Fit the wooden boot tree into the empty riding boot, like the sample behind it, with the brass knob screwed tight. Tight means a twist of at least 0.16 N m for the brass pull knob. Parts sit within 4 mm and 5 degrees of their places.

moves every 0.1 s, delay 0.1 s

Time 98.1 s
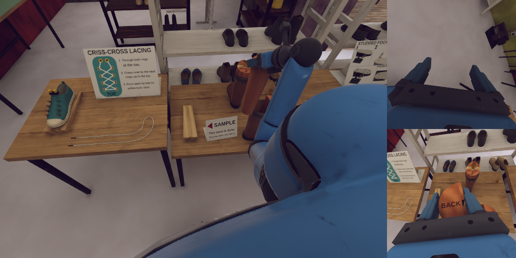C554 R565605409478562576596501527057e562637327 L338679185445582484430465562094e443659214 E468554

R541486513501507500500
R539498508501508500500
R527510503500506500500
R514518501500504500500
R505524499
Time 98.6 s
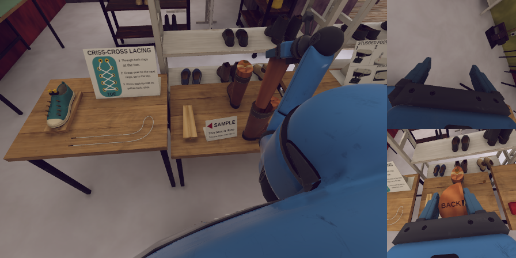C554 R582606413487561578599501516057e568635327 L338679185445582484430465562094e442659214 E468554

R500528499
R499532499
R500537499
R500539499
R500540498
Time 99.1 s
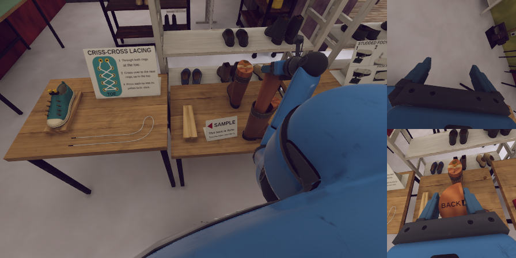C554 R582627413487561578599501516057e563644316 L338679185445582484430465562094e442659214 E468554

R499540498
R499539499
R499538499
R500536499
R500535499
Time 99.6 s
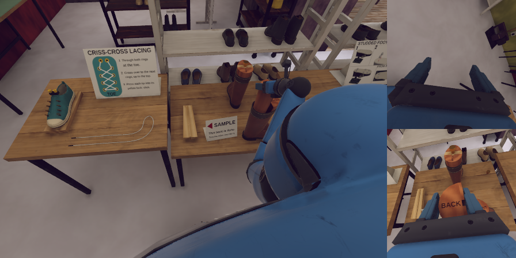C554 R582649413487561578599501516057e557651306 L338679185445582484430465562094e443659214 E468554

R500534499
R500530499
R500525498
R500521498
R499518499
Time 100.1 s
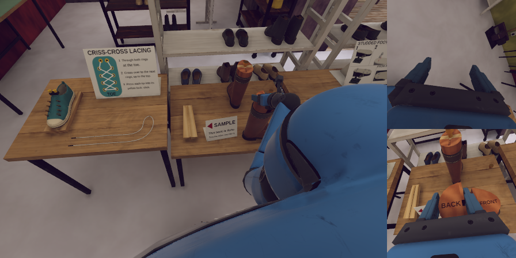C554 R582664413487561578599501516057e554653300 L338679185445582484430465562094e442659214 E468554

R499515499
R499512498
R499507498
R498502499
R498500499
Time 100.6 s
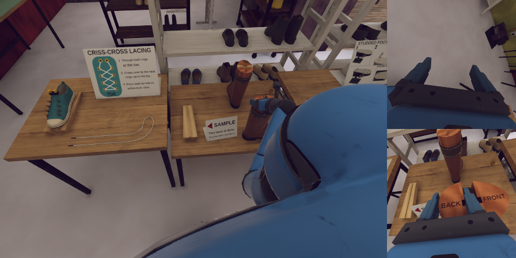C554 R583669413487561578599501516057e554654299 L338679185445582484430465562094e442659214 E468554

hold
hold
R499501499499500501510
R499501499499500501509
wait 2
R500493500
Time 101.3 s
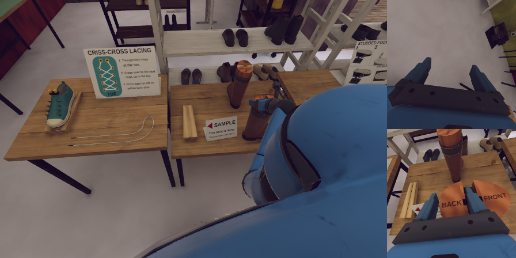C554 R582670413487562578599501516066e554654299 L338679185445582484430465562094e443659215 E468554

R500483500
R500476500
R500473500
R500477500
R500487500
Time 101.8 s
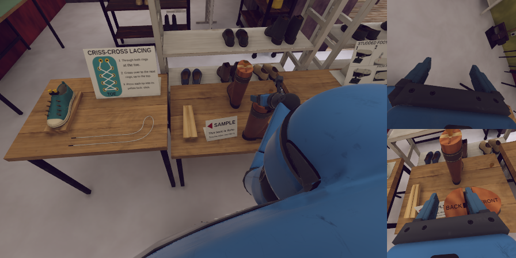C554 R582659413487561578599501516066e555652303 L338679185445582484430465562094e443659214 E468554

R500496500
hold
hold
R486501498500493491529
R472504496501485481500
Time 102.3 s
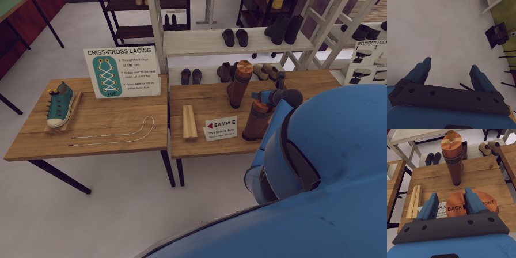C554 R580657413487562577598496520066e554653302 L338679185445582484430465562094e442659214 E468554

R465507495501482478500
R464507495500481477500
R464509495500480477500
R464511495500479478500
R464513495500479478500
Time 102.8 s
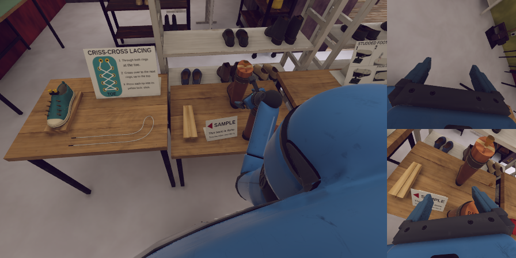C554 R560662410487568573573457553094e547655298 L338679185445582484430465562094e443659215 E468554

R464514495500479478500
R464515495500479478500
R463516495500478479500
R463518495500478479500
R464520495501478479500
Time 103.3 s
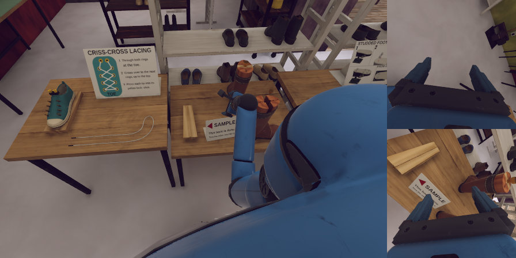C554 R540671408488573567522436573094e541657294 L338679185445582484430465562094e443659215 E468554

R465521496501478480500
R466522496501478480500
R466523496501478480500
R467524496501477480500
R468524496501477480500
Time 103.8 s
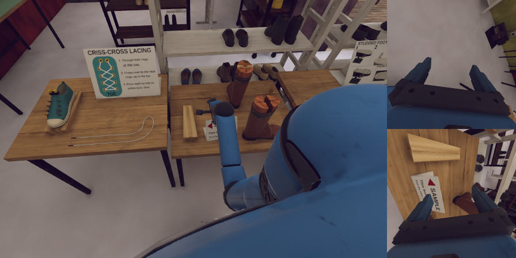C554 R519685405490576564459438567094e537657291 L338679185445582484430465562094e443659215 E468554

R470524496502478480500
R471525497502478480500
R472526498502477480500
R474526499502477480500
R477526499502478480500
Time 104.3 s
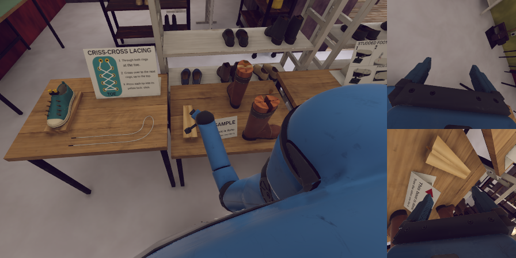C554 R504700404493577563415462537094e533657291 L338679185445582484430465562094e443659215 E468554

R479526500502477480500
R481525500502478481500
R484523501503480483500
R488520501502483485500
R492516501501486488500
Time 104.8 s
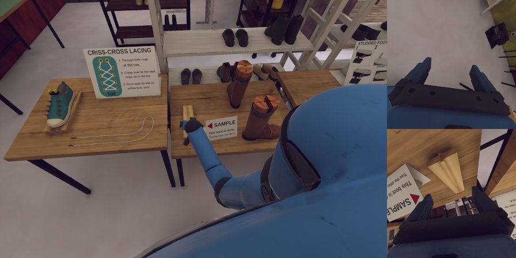C554 R495713405495577564400493500094e530656295 L338679185445582484430465562094e443659214 E468554

R495511501502489491500
R497506501501494495500
R499503500500498498500
hold
hold
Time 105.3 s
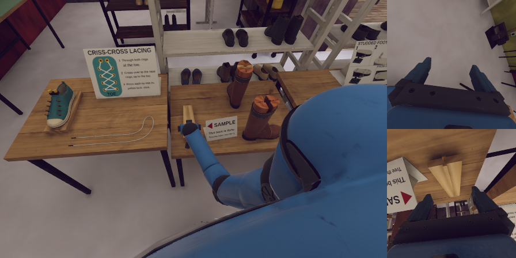C554 R494715405495577564400501492094e529655296 L338679185445582484430465562094e443659214 E468554

hold
R502511499
R504523499
R504526500500499501500
R502525500
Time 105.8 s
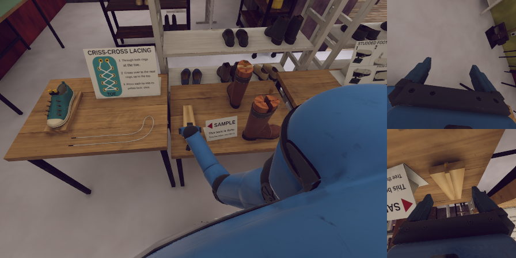C554 R495723405494577564400500492094e528655297 L338679185445582484430465562094e443659215 E468554

R501522500500500500500
R501520500
R500517499
R500514499
R500509500
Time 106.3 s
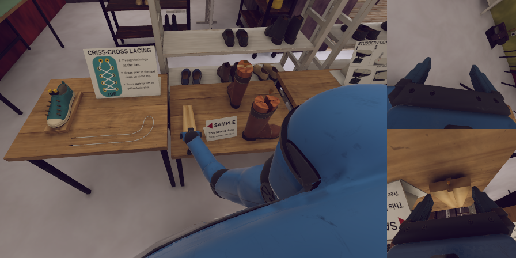C554 R495734405494577564400500492094e527653302 L338679185445582484430465562094e443659214 E468554

R500504500
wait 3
R500500500500500500460
R500500500500500500460
R500500500500500500460
hold
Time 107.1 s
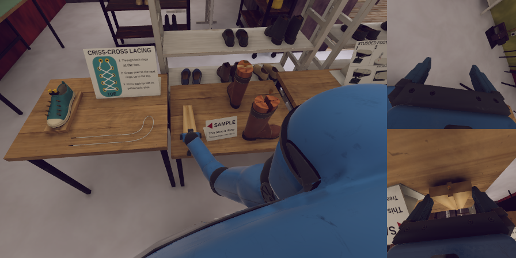C554 R495735405494577564400500492093e526653302 L338679185445582484430465562094e443659214 E468554

hold
R500499500500500500490
R500492501496500500490
R500479502489501499490
R499468503484501500500
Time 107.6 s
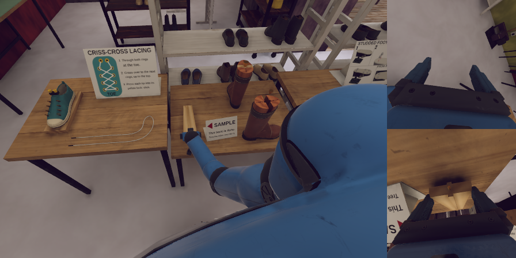C554 R495731405495582558400500492092e526653303 L338679185445582484430465562094e443659214 E468554

R497463502483502502500
R495463501483504504500
R493464502484506507500
R492466503485508509500
R491469503486509509500
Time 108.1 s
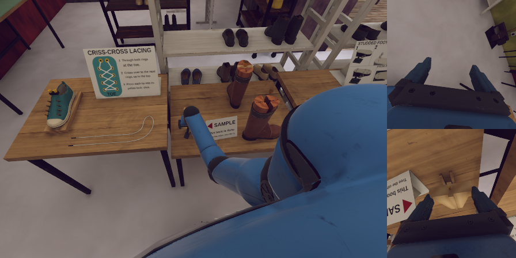C554 R492711406489595528401487505092e525648313 L338679185445582484430465562094e443659214 E468554

R492470504487509510500
R494472504488510510500
R495473503488510510500
R496475503489511510500
R496477503489511510500
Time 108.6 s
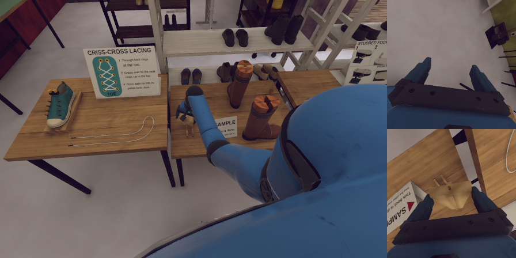C554 R489697408475596509408473529092e524641325 L338679185445582484430465562094e443659214 E468554

R497478504489511510500
R499479504489512510500
R500480503490513509500
R501482503490513509500
R502483503491513509500
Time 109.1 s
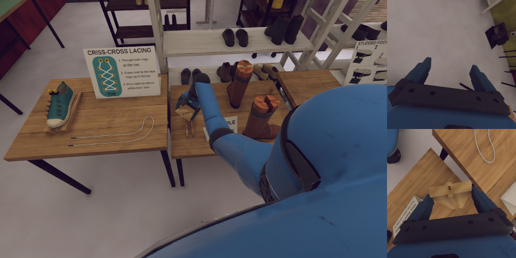C554 R488687410461592498422468554092e527635333 L338679185445582484430465562094e443659214 E468554

R504484502491513509500
R505485502491513509500
R506487501490513509500
R507488501490513508500
R507489501491514508500
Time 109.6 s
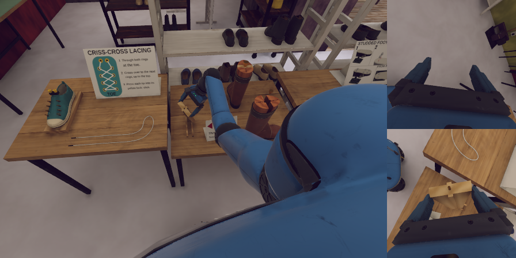C554 R491680411445583494444469577092e532633335 L338679185445582484430465562094e443659214 E468554

R509490500492514508500
R510492499491514507500
R511493499491515507500
R512494498491515507500
R513495497491514507500
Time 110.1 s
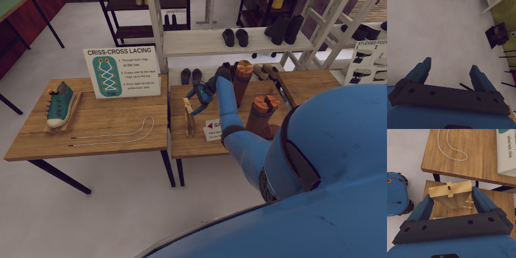C554 R497676411433574497473479594092e538636333 L338679185445582484430465562094e443659214 E468554

R514496497491514507500
R515498496491515507500
R516499495491515506500
R516500494491515506500
R512491495493512505500
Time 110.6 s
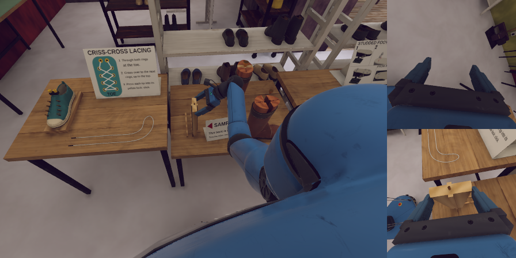C554 R505676409425566505502496600092e543641326 L338679185445582484430465562094e443659214 E468554

R506475496496507503500
R494462495498503501500
R481457493500500500500
R471457490501498501500
R466458488500498501500
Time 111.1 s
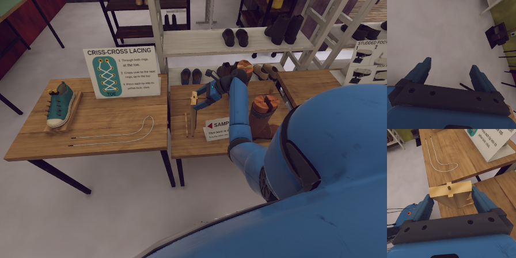C554 R499657405424564506508500600092e541642325 L338679185445582484430465562094e443659214 E468554

R465460487
R465460487
R464461486501499501500
R464462486
R463463486
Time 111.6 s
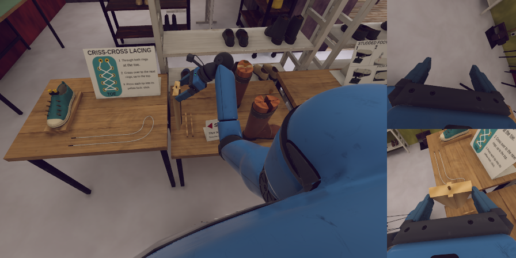C554 R479636398424565505506500600092e532640327 L338679185445582484430465562094e443659214 E468554

R463463486
R463463486
R463462486
R463462486
R464463486
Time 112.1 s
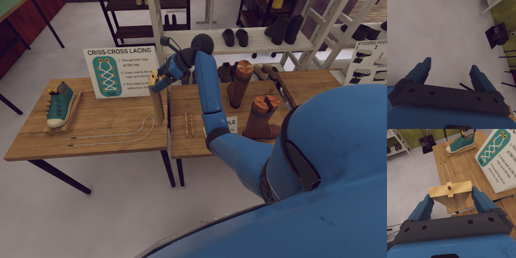C554 R458616391424564505506500600092e520633332 L338679185445582484430465562094e443659214 E468554

R463463485
R463463485
R464463486
R466465487
R470469488
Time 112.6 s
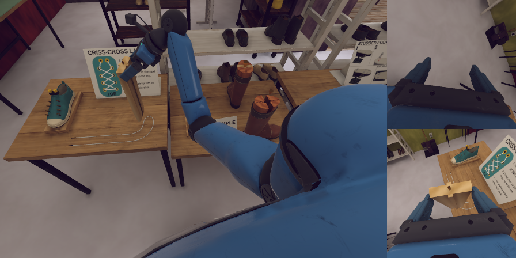C554 R438597383424564505506500600092e506622337 L338679185445582484430465562094e443659214 E468554

R475473489500499501500
R484481493
R494491497
hold
hold
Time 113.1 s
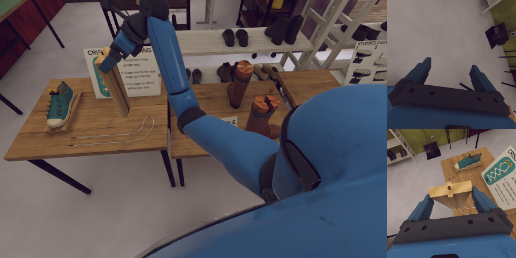C554 R430589380423564504506500600092e499616338 L339679185445582484430465562094e443659214 E468554

hold
hold
hold
hold
R501498499
hold
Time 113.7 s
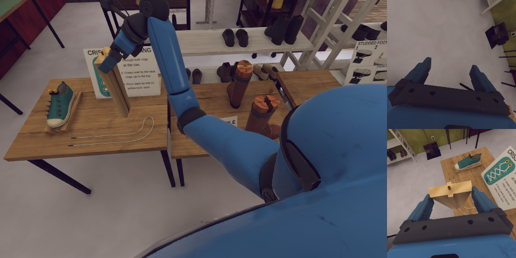C554 R431589380423564504505500600092e499616338 L338679185445582484430465562094e443659214 E468554

hold
R501499499
B500499500
B498496500
B496492500
B494488500
B492485500
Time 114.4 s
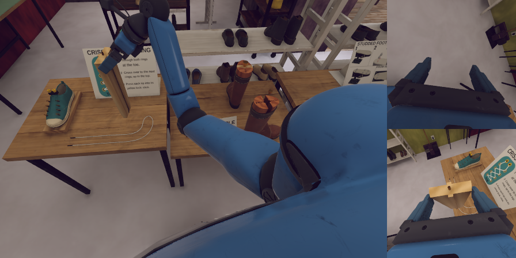C554 R431589380424564504505500600092e501617338 L339679185445582484430465562094e445659214 E468554

B490481500
B488477499
B486473499
B485470500
B484467500
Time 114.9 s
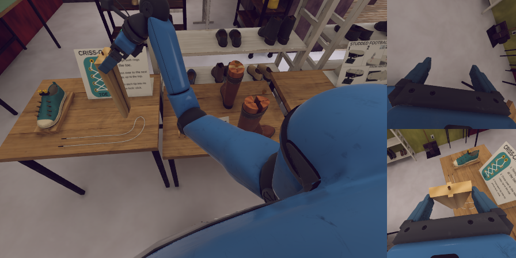C554 R431589380423564504505500600092e502616338 L339679185445582484430465562094e445659215 E468554

B482464500
B480461500
B479459500
B477457500
B476455500
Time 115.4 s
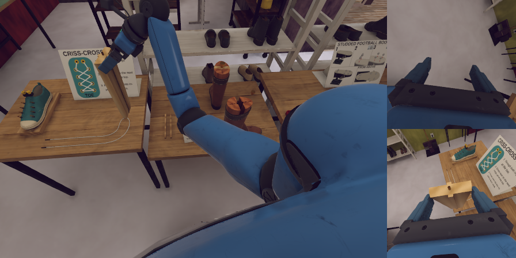C554 R431589380423564504505500600092e503616338 L339679185445582484430465562094e446659214 E468554

B476453499
B476451499
B475450500
B474449500
B473449500
